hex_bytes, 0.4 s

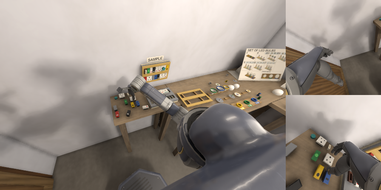R -81 516 513, -1 100 4, -36 -4 93, 51, tips 15 14 124, 24 80 125, 6 80 126, -10 40 66, -21 39 59. L -467 272 30, 0 100 0, 57 0 -82, 96, tips 15 12 123, 21 -106 124, 4 -106 125, -13 -107 122, -28 -104 102. Base. Head -35 45. Camera 586, 0 70 71, 100 0 0

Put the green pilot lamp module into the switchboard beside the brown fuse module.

A5D8198958588037CC7748008008008008008008008008008008008008008008007FC800801800800800000800800800800800800800800800800800800800800800800800800800800
